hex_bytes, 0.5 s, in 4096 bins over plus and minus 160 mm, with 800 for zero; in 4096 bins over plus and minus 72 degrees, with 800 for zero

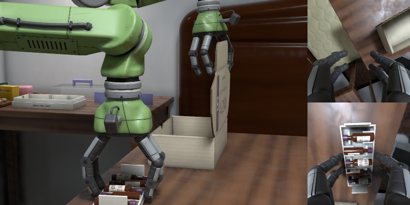R -51 266 784, 0 100 0, -99 0 14, 72, tips 18 -43 147, 18 44 147, -18 45 147, -18 -44 147. L 155 117 1283, 8 99 -7, -70 0 -71, 52, tips 18 34 147, 18 -34 147, -18 -34 146, -18 34 147. Base. Camera 286, 0 16 99, 100 0 0

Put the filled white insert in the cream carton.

8057FA80F80080080095280081F7F48007497DF8007467DF8008BD7E07FD8027FD80080080095B800800800800800800800800800800800800800800800
